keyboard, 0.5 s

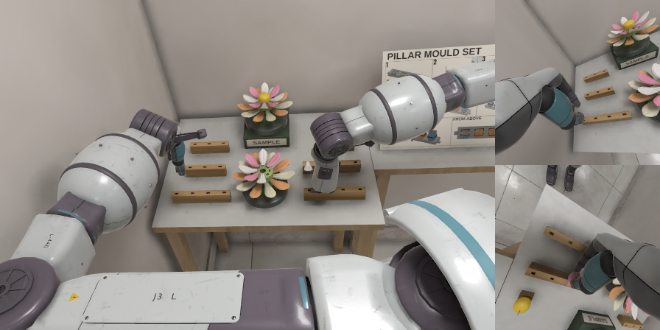R 128 872 787, 3 62 79, -23 77 -60, 5, tips 22 40 153, 24 77 155, 8 54 92. L -266 757 740, 0 100 0, 25 0 -97, 5, tips 21 -40 153, 24 -76 155, 8 -55 93. Base. Camera 928, -8 72 69, 99 11 0

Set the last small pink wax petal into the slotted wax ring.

R> w1 x5 thumb -1 8 0 index 1 -8 0 L> x1
